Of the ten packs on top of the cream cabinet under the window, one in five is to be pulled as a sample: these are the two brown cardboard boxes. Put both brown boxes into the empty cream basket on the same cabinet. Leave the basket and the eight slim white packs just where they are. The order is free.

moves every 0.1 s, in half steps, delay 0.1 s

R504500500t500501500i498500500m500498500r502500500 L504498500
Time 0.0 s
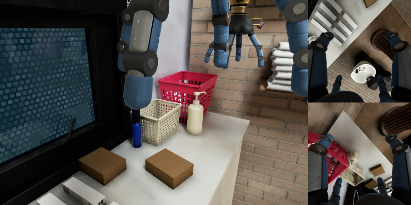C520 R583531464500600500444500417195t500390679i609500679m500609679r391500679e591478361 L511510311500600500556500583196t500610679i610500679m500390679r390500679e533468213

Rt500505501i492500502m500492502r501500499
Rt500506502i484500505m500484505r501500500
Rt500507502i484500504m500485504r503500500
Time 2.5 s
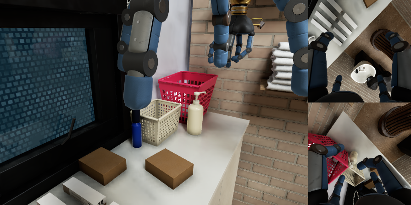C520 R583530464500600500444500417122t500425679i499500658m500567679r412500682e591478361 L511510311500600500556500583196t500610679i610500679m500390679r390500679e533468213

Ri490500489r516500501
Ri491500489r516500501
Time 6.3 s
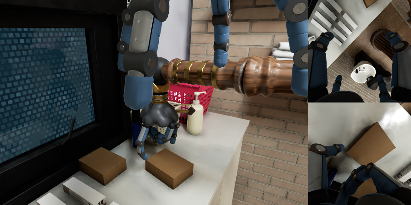C520 R504600407500600500428500431122t500426679i473500610m500567679r513500639e584520339 L511510311500600500556500583196t500610679i610500679m500390679r390500679e533468213

hold
R504498502r507500488
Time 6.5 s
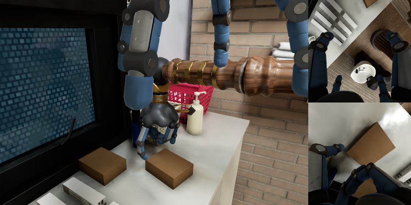C520 R504600407500600500428500431122t500426679i473500610m500567679r514500639e584520339 L511510311500600500556500583196t500610679i610500679m500390679r390500679e533468213

hold
R504496502
Rr507500488
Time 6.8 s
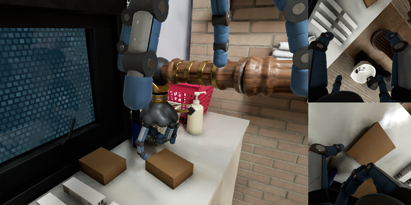C520 R503600407500600500428500431122t500426679i473500610m500567679r514500639e584520339 L511510311500600500556500583196t500610679i610500679m500390679r390500679e533468213

hold
hold
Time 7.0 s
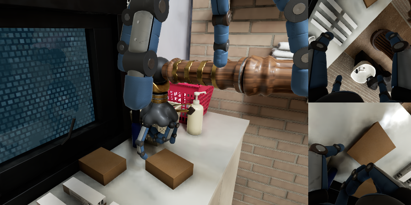C520 R503600407500600500428500431122t500426679i473500610m500567679r514500639e584519339 L511510311500600500556500583196t500610679i610500679m500390679r390500679e533468213

R502506501r504500495
R502518501502502501500
R502532501
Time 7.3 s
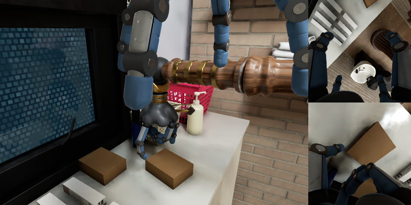C520 R503600407500600500428500431122t500426679i473500610m500567679r514500640e584520340 L511510311500600500556500583196t500610679i610500679m500390679r390500679e533468213

R502540501
R504534502
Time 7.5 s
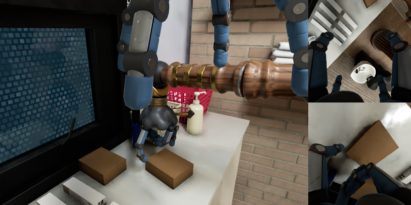C520 R503604407500600500427500431122t500426679i474500610m500567679r514500640e584522340 L511510311500600500556500583196t500610679i610500679m500390679r390500679e533468213

R504524500499500502500
R504512500
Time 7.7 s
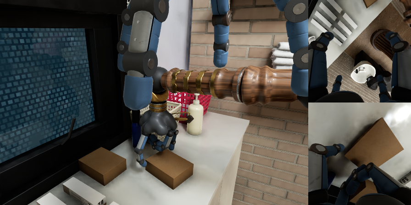C520 R503608407500600501427500431122t500426679i474500610m500567679r514500640e584524341 L511510311500600500556500583196t500610679i610500679m500390679r390500679e533468213

R504504500
hold
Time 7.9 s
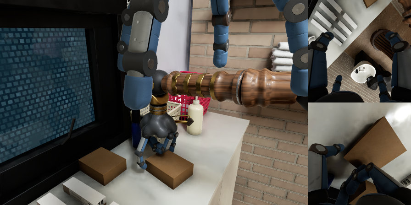C520 R503610407500600500427500431122t500426679i474500610m500567679r514500640e584525341 L511510311500600500556500583196t500610679i610500679m500390679r390500679e533468213

hold
hold
Rt500510500m500497501
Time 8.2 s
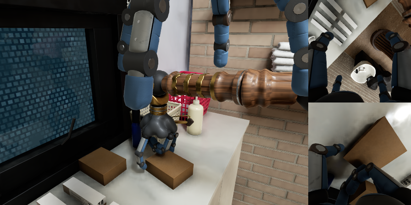C520 R503610407500600500427500431122t500426679i474500610m500567679r514500640e584525341 L511510311500600500556500583196t500610679i610500679m500390679r390500679e533468213

Rt500502502
Rt500502502m500497501
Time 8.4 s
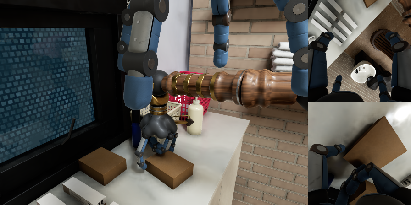C520 R503610407500600500427500431116t500431679i474500610m500566679r514500640e584525341 L511510311500600500556500583196t500610679i610500679m500390679r390500679e533468213

Rt500503502m500497501
Rm500497501
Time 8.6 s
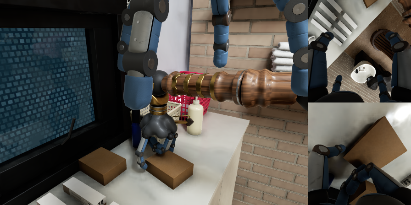C520 R503610407500600500427500431115t500430681i474500610m500564680r514500640e584525341 L511510311500600500556500583196t500610679i610500679m500390679r390500679e533468213

Rt500506501m500497501
Rt500506501m500497501
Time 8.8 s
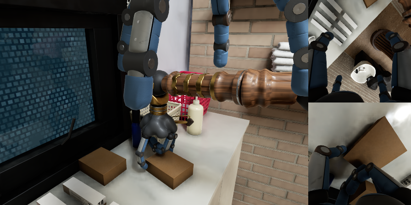C520 R503610407500600500427500431109t500434682i474500610m500563680r514500640e584525341 L511510311500600500556500583196t500610679i610500679m500390679r390500679e533468213

Rt500506501m500497501
Rt500507500m500497501
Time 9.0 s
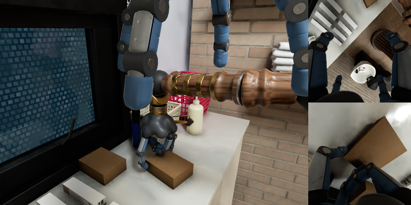C520 R503610407500600500427500431104t500438682i474500610m500561681r514500640e584525341 L511510311500600500556500583196t500610679i610500679m500390679r390500679e533468213

Rt500508500m500497501
Rm500497501
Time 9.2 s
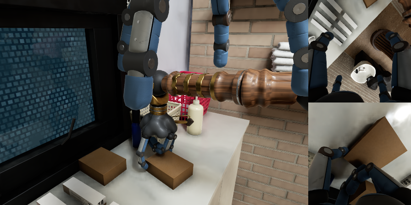C520 R503610407500600500427500431101t500441683i474500610m500562682r514500640e584525341 L511510311500600500556500583196t500610679i610500679m500390679r390500679e533468213

Rm500497501
R505498498m500497501
R512488494
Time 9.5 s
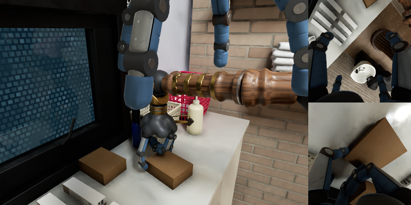C520 R503610407499600500427500431101t500442683i474500610m500563683r514500640e584525341 L511510311500600500556500583196t500610679i610500679m500390679r390500679e533468213

R519474489m500495500
R530452483501500498500
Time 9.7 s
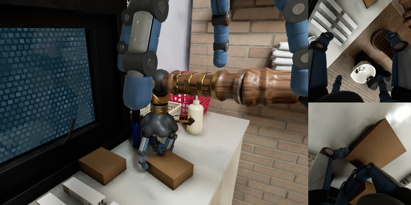C520 R504608407499600500427499431101t500443683i474500610m500564683r514500640e584524339 L511510311500600500556500583196t500610679i610500679m500390679r390500679e533468213

R542430478
R547412480
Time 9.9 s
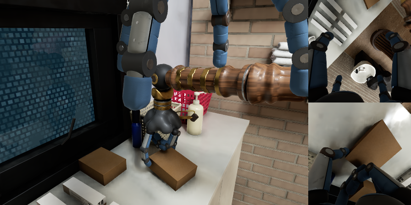C520 R507603404500600500427500431101t500443683i474500610m500563683r514500640e584522334 L511510311500600500556500583196t500610679i610500679m500390679r390500679e533468213

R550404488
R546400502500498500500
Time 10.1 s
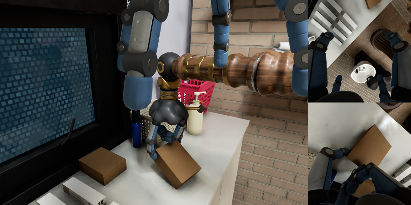C520 R513590402499600500427500431101t500443683i474500610m500563683r514500640e585513325 L511510310500600500556500583196t500610679i610500679m500390679r390500679e533468213

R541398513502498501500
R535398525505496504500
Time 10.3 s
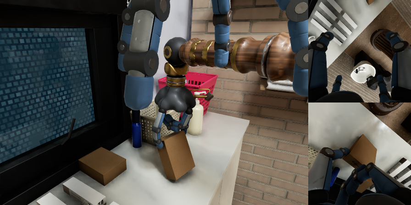C520 R517582403498600500428499431101t500443683i474500610m500563684r514500640e586510323 L511510310500600500556500583196t500610679i610500679m500390679r390500679e533468213

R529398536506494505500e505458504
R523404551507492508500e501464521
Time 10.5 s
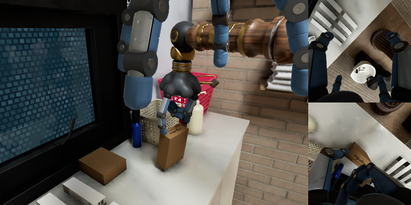C520 R520571406496600502429499430095t500445683i474500610m500560683r514500640e587504321 L511510311500600500556500583196t500610679i610500679m500390679r390500679e533468213

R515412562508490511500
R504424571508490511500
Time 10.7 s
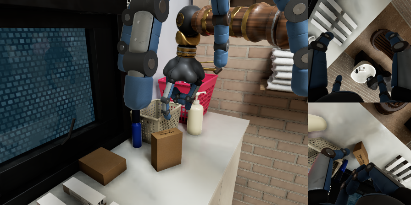C520 R521559414491599506432498426093t500446683i474500610m500558683r514500640e587497324 L511510311500600500556500583196t500610679i610500679m500390679r390500679e533468213

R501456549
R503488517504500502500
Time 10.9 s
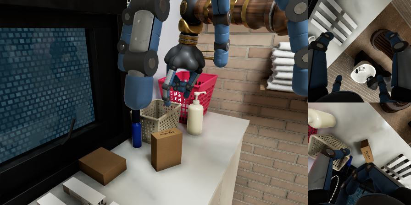C520 R521553419488599508434498425092t500446683i474500610m500558683r514500640e587496326 L511510311500600500556500583196t500610679i610500679m500390679r390500679e533468213

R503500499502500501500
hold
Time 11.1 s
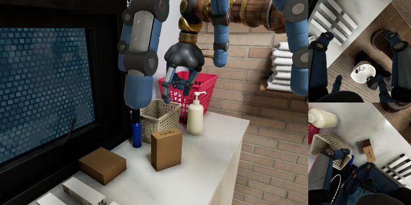C520 R521553420488599508434498425092t500446683i474500610m500558683r514500640e587495328 L511510311500600500556500583196t500610679i610500679m500390679r390500679e533468213

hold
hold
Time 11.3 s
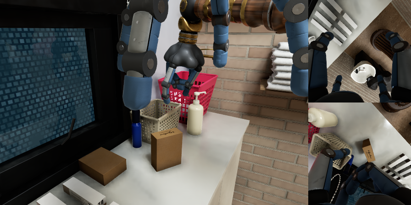C520 R520553420488599508434498425092t500446683i474500610m500558683r514500640e587495327 L511510311500600500556500583196t500610679i610500679m500390679r390500679e533468213

R505500503
Rt500496498m500503499
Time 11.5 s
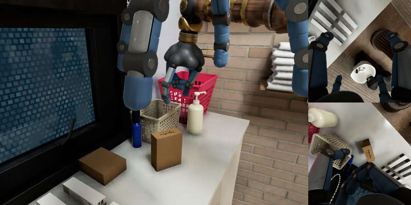C520 R520553420488599508434498425092t500446683i474500610m500558683r514500640e587495327 L511510310500600500556500583196t500610679i610500679m500390679r390500679e533468213

R504498500
Rt500495498
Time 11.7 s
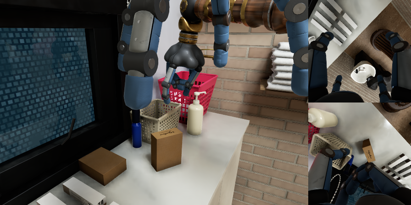C520 R521553420488599508434498425097t500443681i474500610m500560682r514500640e587495327 L511510311500600500556500583196t500610679i610500679m500390679r390500679e533468213

Rt500494499m500503499
Rt500493499m500503499
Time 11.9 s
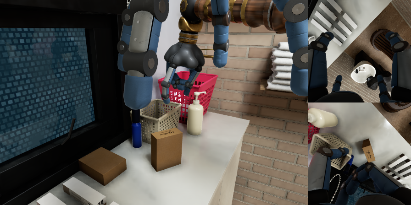C520 R521553420488599508434498425102t500440680i474500610m500561682r514500640e587495327 L511510311500600500556500583196t500610679i610500679m500390679r390500679e533468213

R504498502t500492500m500503499
Rt500492500m500503499
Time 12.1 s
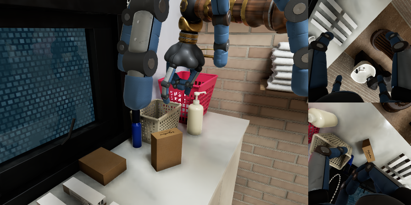C520 R521553420488599508434498425107t500436680i474500610m500563681r514500640e587495327 L511510311500600500556500583196t500610679i610500679m500390679r390500679e533468213

Rt500492499
Rt500493499m500503499
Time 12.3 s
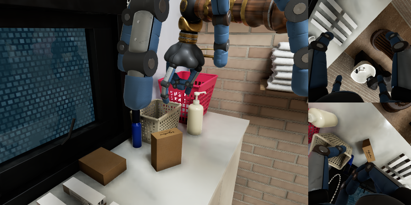C520 R520553420488599508434498425115t500430680i474500610m500565681r514500640e587495327 L511510311500600500556500583196t500610679i610500679m500390679r390500679e533468213

L504498500
Rm500503499
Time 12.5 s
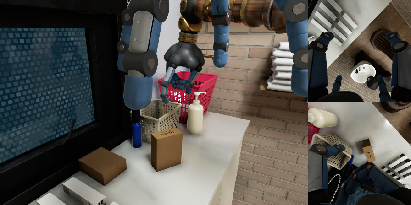C520 R520553420488599508434498425120t500426679i474500610m500566680r514500640e587495327 L511510311500600500556500583196t500610679i610500679m500390679r390500679e533468213

Rm500501499
hold
R504502497r504500493
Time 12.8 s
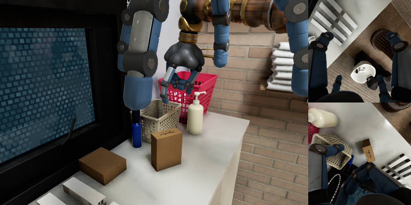C520 R520553420488599508434498425122t500426679i474500610m500567679r514500640e587495327 L511510311500600500556500583196t500610679i610500679m500390679r390500679e533468213

R499508493502504501500
R494518484504510502500
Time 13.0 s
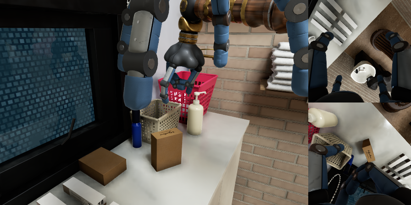C520 R520554419488599508434498425122t500425679i474500610m500567679r514500640e587496326 L511510311500600500556500583196t500610679i610500679m500390679r390500679e533468213

R488528470505518503500
R481536460507524503500
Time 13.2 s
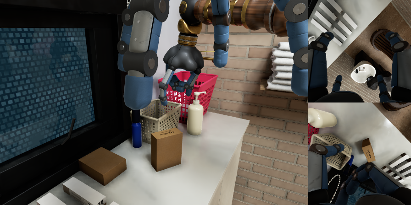C520 R519556418488599510432499427122t500425679i474500610m500567679r514500640e587497325 L511510311500600500556500583196t500610679i610500679m500390679r390500679e533468213

R478544454509528504500
R477550456511532505500
